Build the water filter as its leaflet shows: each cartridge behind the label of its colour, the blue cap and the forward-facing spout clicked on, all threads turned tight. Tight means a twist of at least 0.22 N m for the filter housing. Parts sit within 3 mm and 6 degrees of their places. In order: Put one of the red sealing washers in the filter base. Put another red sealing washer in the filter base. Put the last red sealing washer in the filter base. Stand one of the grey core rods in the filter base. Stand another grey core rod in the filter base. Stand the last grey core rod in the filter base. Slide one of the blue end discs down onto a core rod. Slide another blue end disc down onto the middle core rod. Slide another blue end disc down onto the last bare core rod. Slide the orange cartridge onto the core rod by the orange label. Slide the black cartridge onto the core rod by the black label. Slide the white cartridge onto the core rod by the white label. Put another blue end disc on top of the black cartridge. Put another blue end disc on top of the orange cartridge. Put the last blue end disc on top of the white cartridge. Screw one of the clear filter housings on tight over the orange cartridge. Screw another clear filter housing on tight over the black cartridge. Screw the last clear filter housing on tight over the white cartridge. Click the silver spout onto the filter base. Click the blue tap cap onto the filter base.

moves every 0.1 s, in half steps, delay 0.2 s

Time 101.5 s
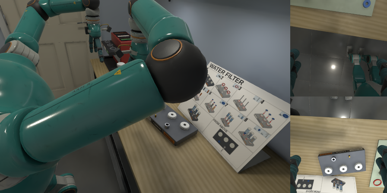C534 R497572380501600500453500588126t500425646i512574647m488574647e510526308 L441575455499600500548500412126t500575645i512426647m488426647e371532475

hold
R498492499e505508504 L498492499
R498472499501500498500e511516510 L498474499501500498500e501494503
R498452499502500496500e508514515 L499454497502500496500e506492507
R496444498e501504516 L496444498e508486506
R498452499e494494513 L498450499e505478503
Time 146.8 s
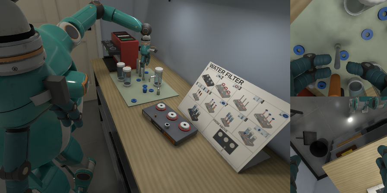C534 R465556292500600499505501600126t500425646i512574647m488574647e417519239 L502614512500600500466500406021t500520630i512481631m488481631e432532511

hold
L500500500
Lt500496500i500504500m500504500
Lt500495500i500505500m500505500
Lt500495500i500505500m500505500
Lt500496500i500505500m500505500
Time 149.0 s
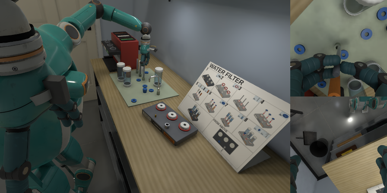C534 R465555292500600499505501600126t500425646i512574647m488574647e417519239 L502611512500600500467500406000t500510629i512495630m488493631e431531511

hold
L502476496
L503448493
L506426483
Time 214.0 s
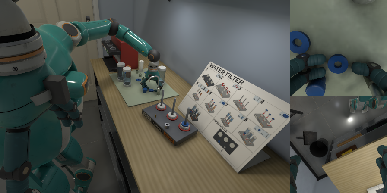C534 R465556292500600499505501600126t500425646i512574647m488574647e417519239 L515641477500600500592500461038t500528629i512473631m488473631e453552506

Lt500495500i500505500
Lm500505500
Lt500497500i500505500m500505500
Lt500498500i500505500m500505500
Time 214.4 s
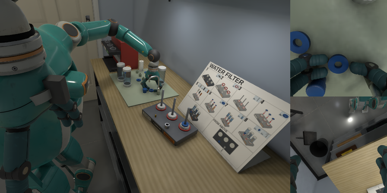C534 R465555292500600499505501600126t500425646i512574647m488574647e417519239 L515641477500600500592500461031t500525630i512477630m488477631e452553506

Lt500498500i500505500m500505500
Lt500497500i500505500m500505500
Lt500502500i500499500m500505500
Lm500505500
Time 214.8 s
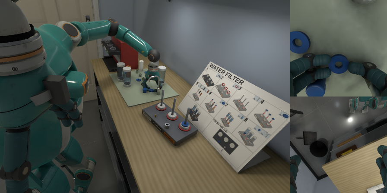C534 R465555292500600499505501600126t500425646i512574647m488574647e417519239 L515641477500600500592500461024t500522630i512481631m488482631e452553506

Lt500498499i500502499m500501499
Lt500494498i500504499m500501499
Lt500495498m500500499
L500500500i500502499
L500498500i500503499m500502499
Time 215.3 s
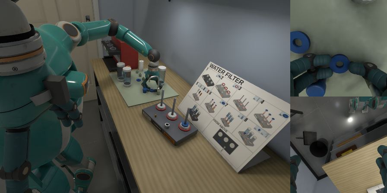C534 R465556292500600499505501600126t500425646i512574647m488574647e417519239 L515640477500600500592500461023t500523630i512482631m488484631e452553506

L500496500
L500494500m500503498
L500492500t500495498i500505498m500504498
L500488500
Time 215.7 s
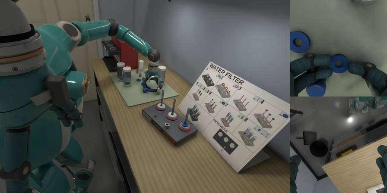C534 R465556292500600499505501600126t500425646i512574647m488574647e417519239 L515640477500600500592500461022t500522629i512481631m488483631e452553506

L500488500
hold
hold
hold
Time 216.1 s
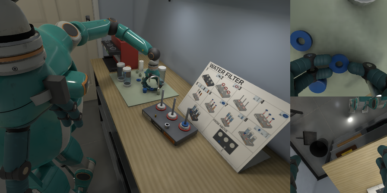C534 R465555292500600499505501600126t500425646i512574647m488574647e417519239 L515638477500600500592500461022t500522630i512482631m488483631e452552506

Lm500504498
L500498500
L500476500
L500446500t500494498i500505498
L500416500m500505498
L498396499
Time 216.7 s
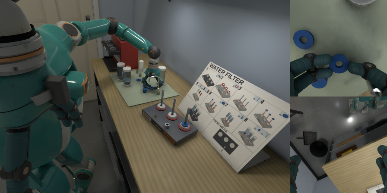C534 R465556292500600499505501600126t500425646i512574647m488574647e417519239 L515634477500600500592500461022t500522630i512482631m488484631e452551507

L501386498
L501390494
L506410474
L513428449500498500500
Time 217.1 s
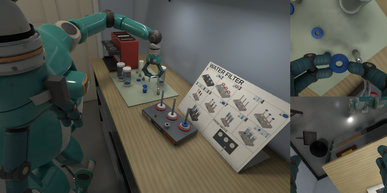C534 R465555292500600499505501600126t500425646i512574647m488574647e417519239 L515612477500600500592500461022t500522630i512482631m488484631e448542508

L523452418
L530470395499498502500
L534486381499496502500e586520450
L535496379
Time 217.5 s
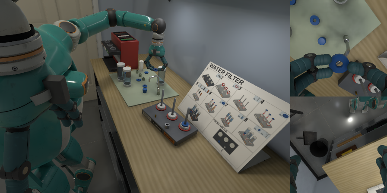C534 R465555292500600499505501600126t500425646i512574647m488574647e417519239 L518599464500600500592500462022t500522630i512482631m488484631e453539505

L534502377500498500500
L533502378500498500500
L533504378500496500500
L533504378
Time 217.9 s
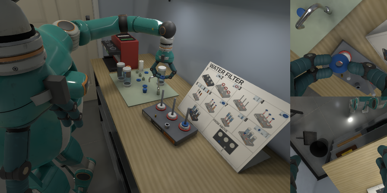C534 R465555292500600499505501600126t500425646i512574647m488574647e417520239 L526598438500600500593500464022t500522630i512482631m488484631e471544493

L531506384
L528506394499498497500
L521516419
L515524450500498500500
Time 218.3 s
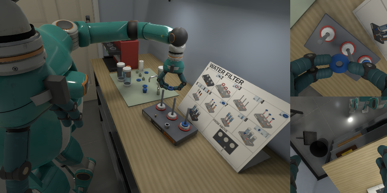C534 R465555292500600499505501600126t500425646i512574647m488574647e417519239 L533599413500600500594501466022t500522630i512482631m488484631e487548474

L507520477500498500500
hold
L499502502
hold
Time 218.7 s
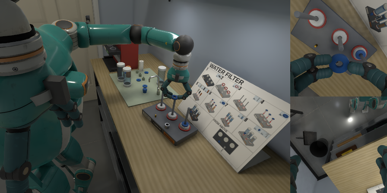C534 R465556292500600499505501600126t500425646i512574647m488574647e417520239 L535602403500600500594500467022t500522630i512482631m488484631e492550463

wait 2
L502500501
L504500506
L505500509
L505502509
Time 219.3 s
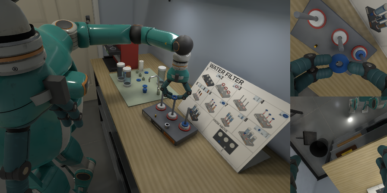C534 R465556292500600499505501600126t500425646i512574647m488574647e417519239 L535602403500600500594500467022t500522630i512482631m488484631e492550463

L505502509
L505502509
L505502509
L505502509
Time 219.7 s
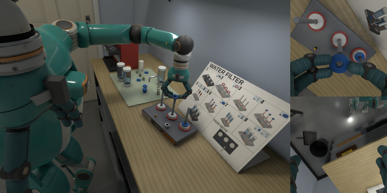C534 R465556292500600499505501600126t500425646i512574647m488574647e417519239 L536603405500600500594500467022t500522630i512482631m488484631e491550464

L505504509
L503506508
L502508505
L501508503
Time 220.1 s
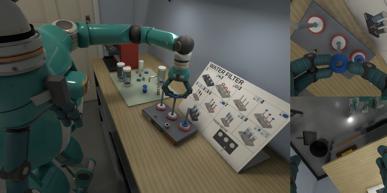C534 R465556292500600499505501600126t500425646i512574647m488574647e417519239 L537603407500600500594500467022t500522630i512482631m488484631e491551465

L502510501
L500510500
L500510500
L500510500
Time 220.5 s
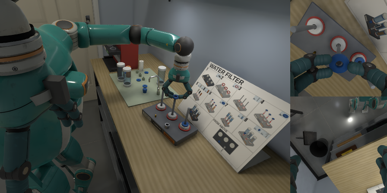C534 R465555292500600499505501600126t500425646i512574647m488574647e417519239 L538605408500600500594500467022t500522630i512482631m488484631e491551465

L500510500
hold
hold
hold
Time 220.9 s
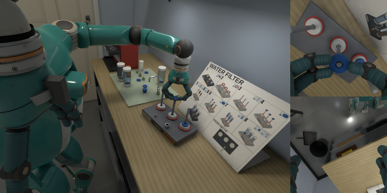C534 R465556292500600499505501600126t500425646i512574647m488574647e417519239 L538607408500600500594500467022t500522630i512482631m488484631e491552465

L498520499
L496546498499500497500
L496568498
L498576499499500497500
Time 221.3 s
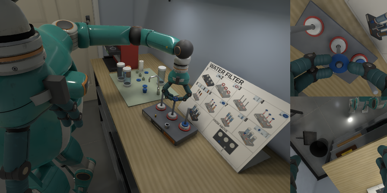C534 R465555292500600499505501600126t500425646i512574647m488574647e417519239 L537609408500600500594500467022t500522630i512482631m488484631e491553466

L500566500499500497500
L502550501t500495498i500504499m500504498
L502526501t500498499i500501499m500501499
L500508500t500501500i500499500m500499500
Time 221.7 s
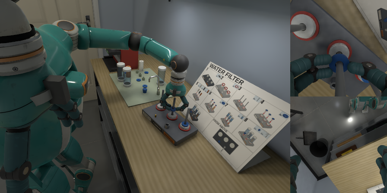C534 R465556292500600499505501600126t500425646i512574647m488574647e417520239 L537623407502600499594498467022t500522630i512482631m488484631e490561466

Lt500502500i500498500m500498500
Lt500504500i500496500m500496500
Lt500506500i500494500m500492500
Lt500503500
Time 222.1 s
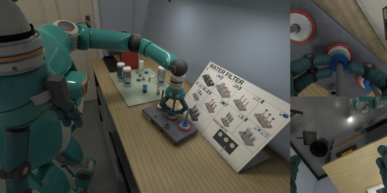C534 R465555292500600499505501600126t500425646i512574647m488574647e417519239 L537627407502600499594498467023t500523630i512481631m488483631e489562466

hold
hold
hold
L500496500
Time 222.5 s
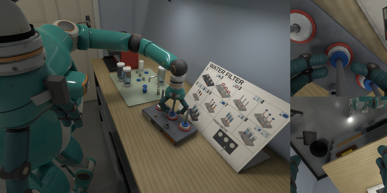C534 R465556292500600499505501600126t500425646i512574647m488574647e417519239 L537627407502600499594498467034t500527630i512475631m488475631e489562466

L500476500
L500450500
L500434500
L500428500
L499424502
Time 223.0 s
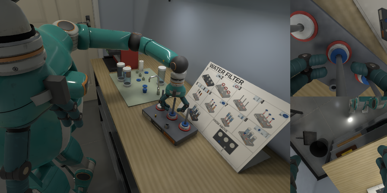C534 R465556292500600499505501600126t500425646i512574647m488574647e417519239 L537622407502600499594497467034t500527630i512475631m488475631e490560466

L497422505
L492424523
L483434545t500501500i500498500m500498500
L470452577
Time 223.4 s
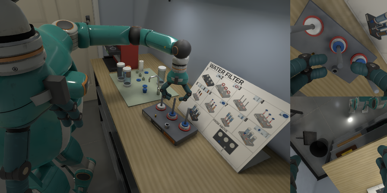C534 R465556292500600499505501600126t500425646i512574647m488574647e417519239 L537606408503600499594497467034t500527630i512475631m488475631e490552467

L461468601
L455486614501500503500
L455496614e427478585
L456502616
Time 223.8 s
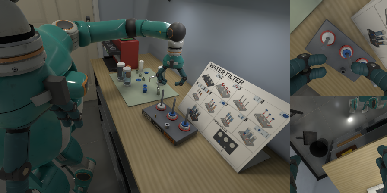C534 R465556292500600500505500600126t500425646i512574647m488574647e417519239 L531594423503600499594497467037t500528630i512473631m488473631e482546480

L455504618
L454510616501502503500
L454516616
L457526615
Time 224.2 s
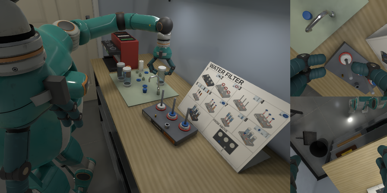C534 R465556292500600500505500600126t500425646i512574647m488574647e417520239 L521594448502600500594498467037t500528630i512473631m488473631e465541498

L460536607
L462554599
L466568586
L473584571
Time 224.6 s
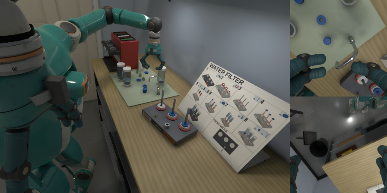C534 R465556292500600500505500600126t500425646i512574647m488574647e417520239 L512600472501600500594499466037t500528630i512473631m488473631e446536508

L481594555
L487604538
L492606523
L496588509
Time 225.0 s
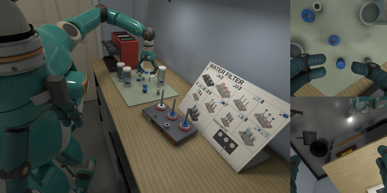C534 R465556292500600499505501600126t500425646i512574647m488574647e417520239 L506617487500600500594500466037t500528630i512473631m488473631e438536510

L498562504502500501500
L500532500
hold
hold
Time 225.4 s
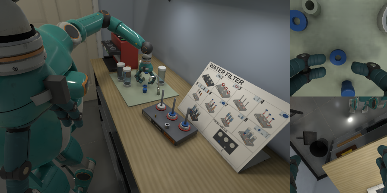C534 R465555292500600499505501600126t500425646i512574647m488574647e417520239 L505635490500600500594500466037t500528630i512473631m488473631e441544511

hold
L500502500
L498504499
L498508499
L498510499
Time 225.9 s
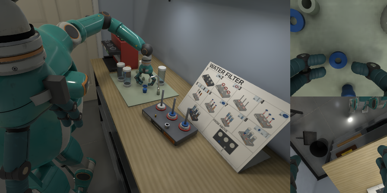C534 R465555292500600499505501600126t500425646i512574647m488574647e417520239 L505637490500600500594500466037t500528630i512473631m488473631e441545511

L500510500
L501510498e505500498
L501510498e505500498
L500508500e503500499
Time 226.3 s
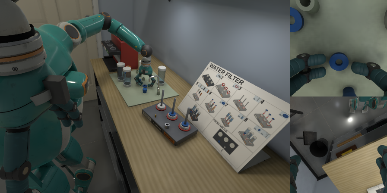C534 R465556292500600499505501600126t500425646i512574647m488574647e417520239 L504639490500600500594500466037t500528630i512473631m488473631e442546511

L499510502
L500508500
L500500500t500501500
hold
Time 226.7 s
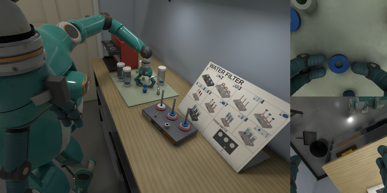C534 R465556292500600499505501600126t500425646i512574647m488574647e417519239 L504641490500600500594500466037t500528630i512473631m488473631e443546510

hold
hold
hold
hold
Lt500494500i500505500m500505500
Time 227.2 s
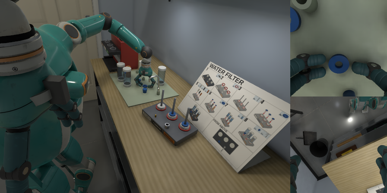C534 R465556292500600499505501600126t500425646i512574647m488574647e417519239 L504641490500600500594500466038t500529630i512473631m488473631e442546510

hold
Li500505500m500505500
Li500505500m500505500
Lt500498500i500505500m500505500
Li500505500m500505500
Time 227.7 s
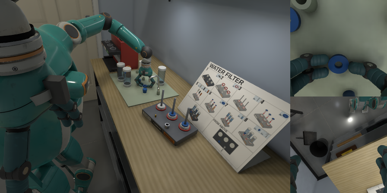C534 R465556292500600499505501600126t500425646i512574647m488574647e417519239 L504641490500600500594500466028t500523630i512478631m488478631e442546510

Lt500502500i500500499m500505500
L500500500i500499500m500505500
Lm500505500
Lt500497499i500502500m500500499
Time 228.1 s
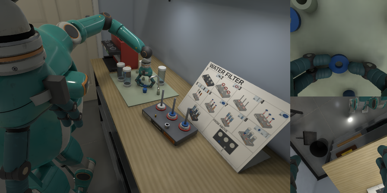C534 R465556292500600499505501600126t500425646i512574647m488574647e417519239 L504640490500600500594500466024t500523630i512480631m488483631e442546510

Lt500495498i500503499m500500499
hold
Lt500496499i500503499m500502499
L500496500m500503499
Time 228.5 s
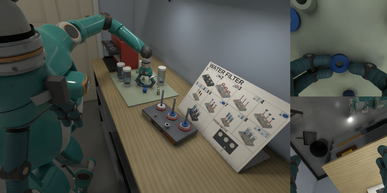C534 R465556292500600499505501600126t500425646i512574647m488574647e417519239 L504640490500600500594500466023t500522629i512481631m488484631e442546510

Lt500496499i500504499
L500494500
L500494500m500503499
L500490500t500495498
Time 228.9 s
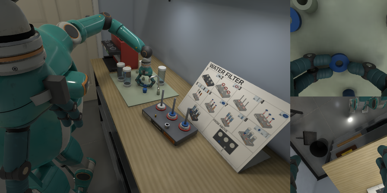C534 R465555292500600499505501600126t500425646i512574647m488574647e417519239 L504640490500600500594500466022t500522630i512481631m488484631e442546510

L500488500
hold
hold
hold
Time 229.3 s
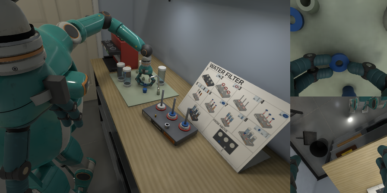C534 R465555292500600499505501600126t500425646i512574647m488574647e417519239 L504638490500600500594500466022t500522630i512481631m488484631e442544510

hold
L501474498
L503442495
L504412486
L505396476
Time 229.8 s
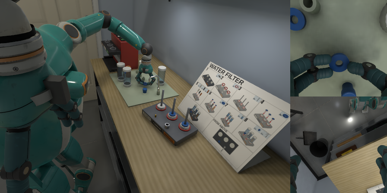C534 R465556292500600499505501600126t500425646i512574647m488574647e417520239 L505634490500600500594500466022t500522630i512481631m488484631e441543510

L510390460i500504498m500504498
L516396443i500505498
L520414425t500494498
L523428409t500494497m500505498
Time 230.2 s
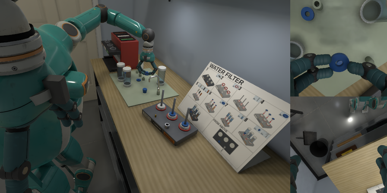C534 R465555292500600499505501600126t500425646i512574647m488574647e417519239 L506612483500600501594500466021t500522630i512481631m488484631e439536510

L526444397
L530460390t500495497m500504498e576522470
L533472383498502499500i500504498m500503498e587520457
L533480378t500496498
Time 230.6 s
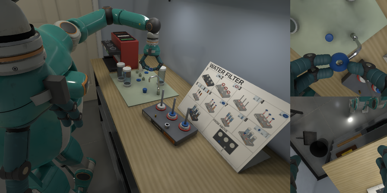C534 R465556292500600499505501600126t500425646i512574647m488574647e417519239 L511598463500600501594500466021t500522630i512481631m488485631e448537507

L531486378
L531494382499500502500
L530508390
L525526406
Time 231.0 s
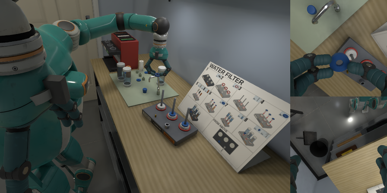C534 R465555292500600499505501600126t500425646i512574647m488574647e417519239 L518594438500600500594500465021t500522630i512482630m488485630e467542496

L516540437
L508542469
L502530487
hold
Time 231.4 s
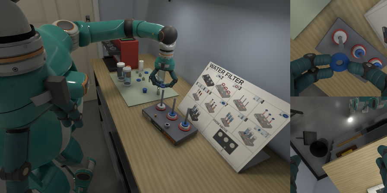C534 R465556291500600499505501600126t500425646i512574647m488574647e417520239 L523600421500600500594500465021t500522630i512482630m488485630e481547482

L500500500
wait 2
L502500505
L503500508
L504500511
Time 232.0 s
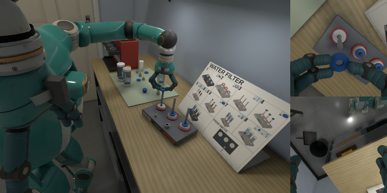C534 R465556292500600499505501600126t500425646i512574647m488574647e417519239 L523602420500600500594500465021t500522630i512482630m488485630e482549481

L504502511
L504502511
L505502509
L505502509
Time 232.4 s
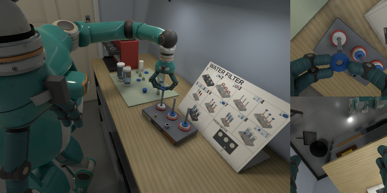C534 R465556292500600499505501600126t500425646i512574647m488574647e417519239 L524602422500600500594500465021t500522630i512482630m488485630e481549482

L505504509
L504506511
L503506508
L502508505
